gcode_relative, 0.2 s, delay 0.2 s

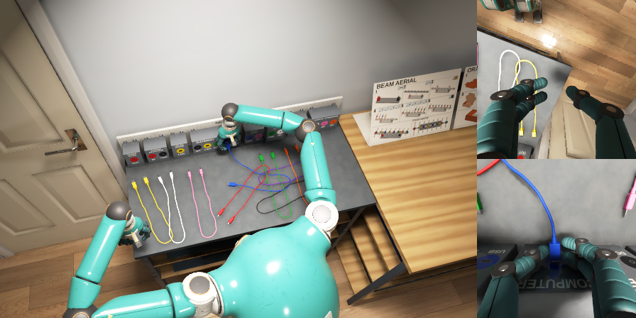R 600 -178 71, 5 4 -100, 22 98 5, 18, tips 0 -19 145, 12 16 147, -12 16 147. L 381 327 147, 1 -1 -100, 0 100 -1, 27, tips 0 23 146, 12 -21 147, -12 -21 147. Base. Camera -161 270 1384, 44 -29 -85, -53 -85 2

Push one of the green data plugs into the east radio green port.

T1 G91 G1 X0.0 Y0.0 Z0.0 A0.0 B0.0 C0.0 S14.8
T1 M100 (thumb) 0.0 4.1 0.0
T1 M100 (index) 0.0 -4.3 0.1
T1 M100 (middle) 0.0 -4.2 0.0
T2 G91 G1 X0.0 Y0.0 Z0.0 A0.0 B0.0 C0.0 S26.8
